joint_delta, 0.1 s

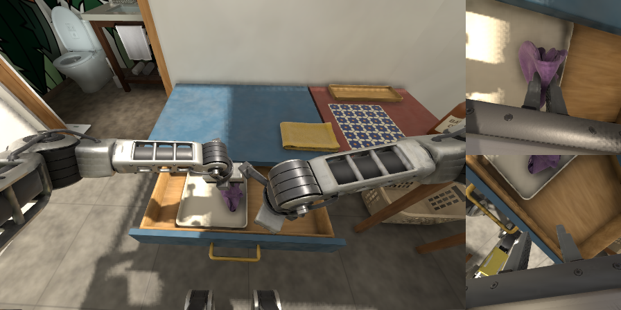R joints 70 34 -99 134 -127 89 41, 295 -89 191, 21 0 -98, 86 -49 18, 40. L joints 65 22 -97 97 -130 66 80, 425 11 111, 25 -15 -96, -8 -99 14, 9. Torso joints 437. Base. Head 0 50. Camera 117 0 623, 64 0 -77, 0 -100 0

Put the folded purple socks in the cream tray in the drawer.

R520569534483511480500500 L468567492498500386448497 T501 B500500500 E500500
